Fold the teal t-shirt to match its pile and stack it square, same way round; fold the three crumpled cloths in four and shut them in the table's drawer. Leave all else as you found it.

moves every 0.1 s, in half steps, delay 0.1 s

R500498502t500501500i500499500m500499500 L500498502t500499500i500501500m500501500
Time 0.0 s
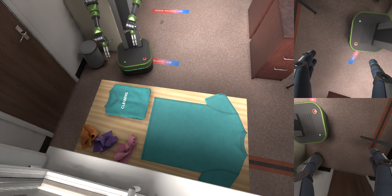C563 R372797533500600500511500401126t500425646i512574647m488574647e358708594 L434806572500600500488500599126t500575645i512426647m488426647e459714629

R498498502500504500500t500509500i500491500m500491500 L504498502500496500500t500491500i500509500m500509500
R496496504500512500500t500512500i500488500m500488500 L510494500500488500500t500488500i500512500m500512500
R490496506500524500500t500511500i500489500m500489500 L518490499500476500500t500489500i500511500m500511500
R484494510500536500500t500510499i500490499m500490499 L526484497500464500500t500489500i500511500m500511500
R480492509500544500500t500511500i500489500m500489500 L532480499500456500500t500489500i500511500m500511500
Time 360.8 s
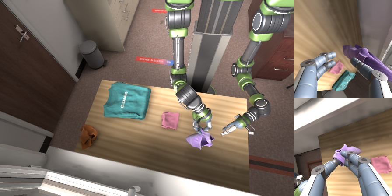C563 R547719309509591459410525536000t500494646i512503648m488502647e526735398 L588754316439575474442435451036t500527645i512474647m488474647e633750422

R502498499508514487500 L526496504492508500500
R502498499505512490500 L520496504494506502500
L514498504496504501500
R501498502501504497500
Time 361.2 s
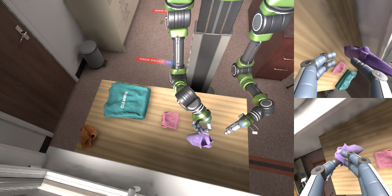C563 R547719309512592462415530544000t500494646i512503648m488502647e526735398 L592754316437573473441433456036t500527645i512474647m488474647e634750422

hold
hold
R499498503 L499498503
hold
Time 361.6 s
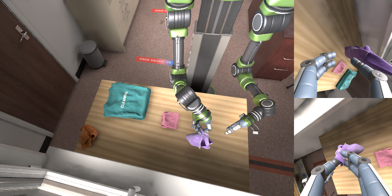C563 R547719309512592462416530545000t500494646i512503648m488502647e526735398 L593754316437573473440433456036t500527645i512474647m488474647e634750422

hold
hold
hold
R499498503
hold
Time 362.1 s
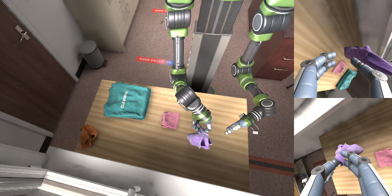C563 R547719309512592462416530545000t500494646i512503648m488502647e526735398 L593754317437573473440433456036t500527645i512474647m488474647e634750422

hold
hold
hold
hold
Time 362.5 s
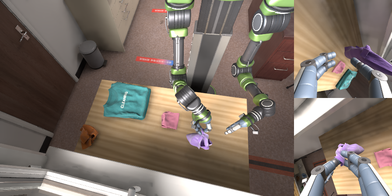C563 R547719309512592462416530545000t500494646i512503648m488502647e525735398 L593754317437573473440433456036t500527645i512474647m488474647e634750422

hold
hold
hold
hold
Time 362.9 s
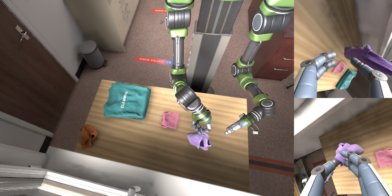C563 R547719309512592462416530545000t500494646i512503648m488502647e525735398 L593754317437573473440433456036t500527645i512474647m488474647e634750422

hold
hold
hold
R499500503500502500500 L497498503492502496500t500499500i500502500m500502500
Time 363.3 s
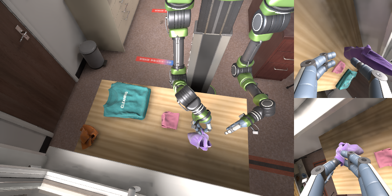C563 R547719309512592462416530545000t500494646i512503648m488502647e525735398 L593754317437573473440433456036t500527645i512474647m488474647e634750422

R499500504500506500500 L494496506487504492500t500495499i500504499m500504499
R499500504500512500500 L488496510477506486500t500498500i500502500m500502500
R499498504500516500500 L485494511470508484500t500500501i500499500m500499500
R501498502500518500500 L483496514463510482500
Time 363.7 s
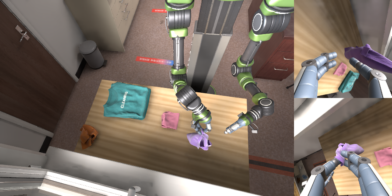C563 R547719309511592462418530548000t500494646i512503648m488502647e526735398 L592753317440574468436432463031t500525645i512477646m488476646e634751423

R501496502500518500500 L483494512461510481500t500501500m500499500
R501498502500520500500 L481494514461510481500
R501498504500520500500 L481494512462510480500
R501500504500520500500 L481496514462510480500
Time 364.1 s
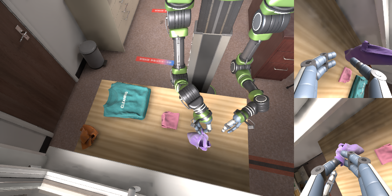C563 R547719309507592461423530557000t500494646i512503648m488502647e527735399 L589753318446572456427434482034t500526645i512475647m488475647e633751428

R501498502500520500500 L481496512462510478500
R499498503500520500500 L483496512462510480500
R501498502498518501500 L483494512462510480500
R501500504498518501500 L483496514462510480500
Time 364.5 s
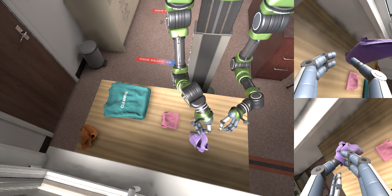C563 R547719309502592461430529565000t500494646i512503648m488502647e529736400 L586752320452567443419441500034t500526645i512475647m488475647e634750433

R501500502498518501500 L481496512461512481500
R501498502500518500500 L476498505461512481500
R501498502500514500500 L472498496461510481500
R501498502500512500500 L467500489462510478500
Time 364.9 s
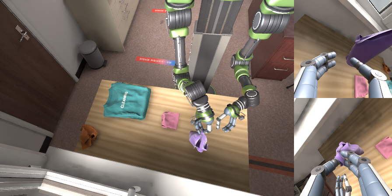C563 R547719309498592461437530572000t500494646i512503648m488502647e531737401 L583751321455558432414453517034t500526645i512475647m488475647e635750438

R499498503500510500500 L464500486462510478500
R499498503500510500500 L464502484462510478500
R499498503500510500500 L464502486462510480500
R501498502500510500500 L466502485462510480500
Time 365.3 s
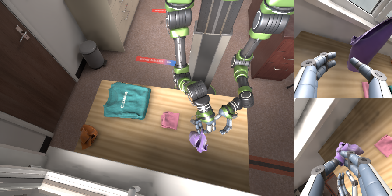C563 R547719309496592461442529576000t500494646i512503648m488502647e532737401 L577752318457547423410469531034t500526645i512475647m488475647e636750438

R501498504500510500500 L466502485462510480500
R501498504500510500500 L466500483462512480500
R501498502500510500500 L466500483462512480500
R501500502500510500500 L471500486467510483500
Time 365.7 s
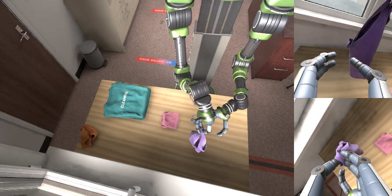C563 R547719309494592461446529579000t500494646i512503648m488502647e533737401 L572752315457535417410487541034t500526645i512475647m488475647e636750436

L476502491475506487500
L486500496485504492500
R499498503498502501500
hold
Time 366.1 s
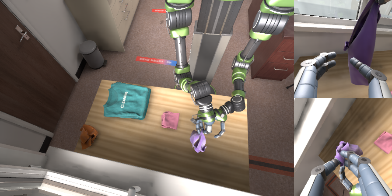C563 R547719309492592462449529581000t500494646i512503648m488502647e533737401 L568752313456526414411500545034t500526645i512475647m488475647e636750434

hold
hold
hold
hold
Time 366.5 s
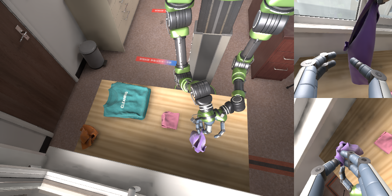C563 R547719309492592461449530581000t500494646i512503648m488502647e533737402 L568752313456526414411500546034t500526645i512475647m488475647e636750434

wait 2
L500500500500504500500t500499500i500501500m500501500
L501500496500510500500t500494499i500505499m500505499
L501500491500518500500t500498500i500502500m500502500
L502498487500524500500t500492498i500506499m500506499
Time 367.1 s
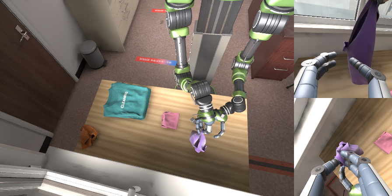C563 R547719309492592461449530581000t500494646i512503648m488502647e533737402 L568752312453526416413500548029t500523645i512477646m488477646e636750433

L503498484500528500500t500502501i500499501m500499501
L503498482500530500500
L503498482500532500500t500504501
L501498483500532500500i500499500m500499500
